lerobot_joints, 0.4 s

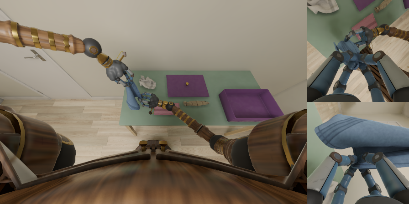R joints 76 25 -120 92 123 -29 -60, 561 123 991, 34 94 -7, 68 -19 71, 4, tips 0 -13 176, 12 -2 174, -2 11 175, -12 2 175. L joints 59 112 -112 127 114 -39 151, 539 162 1230, 0 -43 -90, 19 -88 43, 2, tips 0 11 175, 13 1 177, 6 -11 176, -10 0 176. Torso joints 561. Base. Head 0 62. Camera 100 2 1786, 47 0 -88, 0 -100 0
{"right_j1.pos": 75.9, "right_j2.pos": 25.1, "right_j3.pos": -119.6, "right_j4.pos": 91.8, "right_j5.pos": 123.0, "right_j6.pos": -28.8, "right_j7.pos": -59.9, "right_grip.pos": 2, "right_thumb_x.pos": 0.0, "right_thumb_y.pos": -13.0, "right_thumb_z.pos": 175.6, "right_index_x.pos": 11.6, "right_index_y.pos": -2.5, "right_index_z.pos": 174.4, "right_middle_x.pos": -1.8, "right_middle_y.pos": 11.1, "right_middle_z.pos": 174.6, "right_ring_x.pos": -12.4, "right_ring_y.pos": 1.9, "right_ring_z.pos": 175.2, "left_j1.pos": 59.0, "left_j2.pos": 111.6, "left_j3.pos": -111.8, "left_j4.pos": 127.0, "left_j5.pos": 114.2, "left_j6.pos": -38.5, "left_j7.pos": 150.9, "left_grip.pos": 1, "left_thumb_x.pos": 0.0, "left_thumb_y.pos": 10.6, "left_thumb_z.pos": 175.3, "left_index_x.pos": 13.2, "left_index_y.pos": 0.6, "left_index_z.pos": 177.2, "left_middle_x.pos": 5.8, "left_middle_y.pos": -11.2, "left_middle_z.pos": 175.7, "left_ring_x.pos": -10.5, "left_ring_y.pos": 0.1, "left_ring_z.pos": 175.7, "t1.pos": 560.8, "forward.pos": 0.0, "left.pos": 0.0, "turn_left.pos": 0.0, "pan.pos": 0.0, "tilt.pos": 62.1}

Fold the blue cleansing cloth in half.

{"right_j1.pos": 67.5, "right_j2.pos": 32.3, "right_j3.pos": -115.0, "right_j4.pos": 92.5, "right_j5.pos": 121.1, "right_j6.pos": -32.1, "right_j7.pos": -52.7, "right_grip.pos": 0, "right_thumb_x.pos": 0.0, "right_thumb_y.pos": -0.5, "right_thumb_z.pos": 167.1, "right_index_x.pos": -8.3, "right_index_y.pos": 0.4, "right_index_z.pos": 161.4, "right_middle_x.pos": 0.0, "right_middle_y.pos": -8.7, "right_middle_z.pos": 161.6, "right_ring_x.pos": 8.2, "right_ring_y.pos": 0.2, "right_ring_z.pos": 161.6, "left_j1.pos": 61.3, "left_j2.pos": 108.6, "left_j3.pos": -111.1, "left_j4.pos": 126.0, "left_j5.pos": 115.6, "left_j6.pos": -39.9, "left_j7.pos": 141.5, "left_grip.pos": 0, "left_thumb_x.pos": 0.0, "left_thumb_y.pos": -1.2, "left_thumb_z.pos": 166.9, "left_index_x.pos": -11.4, "left_index_y.pos": -0.4, "left_index_z.pos": 160.7, "left_middle_x.pos": -0.2, "left_middle_y.pos": 10.6, "left_middle_z.pos": 160.8, "left_ring_x.pos": 11.4, "left_ring_y.pos": -0.1, "left_ring_z.pos": 160.9, "t1.pos": 560.5, "forward.pos": 0.0, "left.pos": 0.1, "turn_left.pos": 0.0, "pan.pos": 0.1, "tilt.pos": 62.1}
